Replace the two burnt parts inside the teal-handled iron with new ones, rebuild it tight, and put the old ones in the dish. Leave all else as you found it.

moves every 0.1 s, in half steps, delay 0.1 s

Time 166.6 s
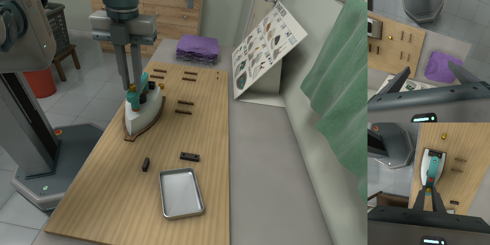C542 R466575364500600500600500491019e419510293 L499549478500600500472500596128e430497526

R497498502500500500511
hold
hold
R498496501
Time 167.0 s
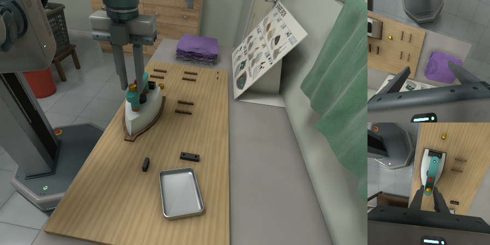C542 R466576364500600500600500491030e419510293 L499549478500600500472500596128e430497526

R498494501500498500500
R498484501500484500500
R498474501500464500500
R498476501500428500500
R497484502500394500500e510510501
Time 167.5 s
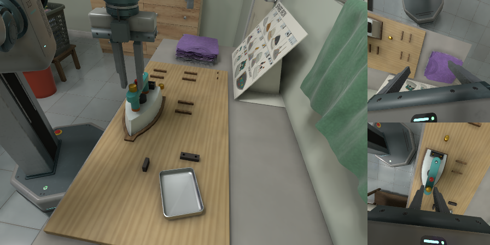C542 R467573364500600500600500506030e418510294 L499549478500600500472500596128e430497526

R497492502500370500500e512516500
R498496501500360500500e513520499
R498498501500356500500
R497498499500354500500
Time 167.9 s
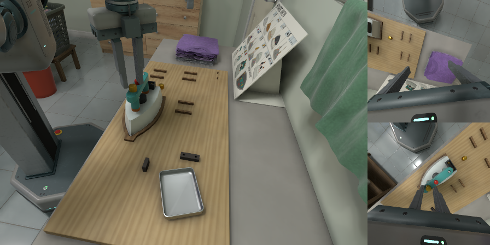C542 R467572364500600500571500571030e420512293 L499549478500600500472500596128e430497526

R496498500500354500500e513518502
R497498502500354500500
R497498502500354500500
R498498501500354500500
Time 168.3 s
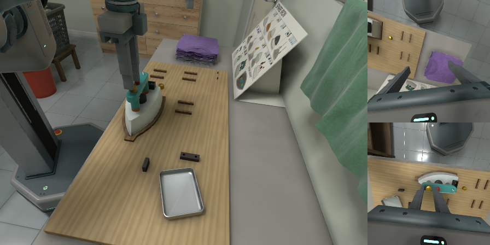C542 R466572364500600500499500600030e421515293 L499549478500600500472500596128e430497526

R498498501499354498500e510514501
R498498501499354498500
R498498501500354500500
R498498501500354500500
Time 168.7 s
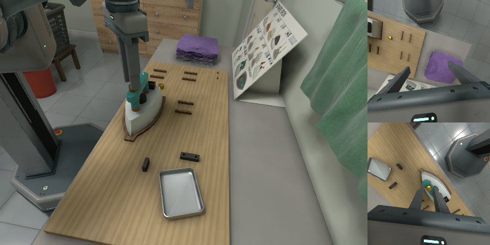C542 R467572364500600500428500570030e422517292 L499549478500600500472500596128e430497526

R497496502500354500500e510514501
R497498502500354500500
R496498500500354500500
R498498501500354500500
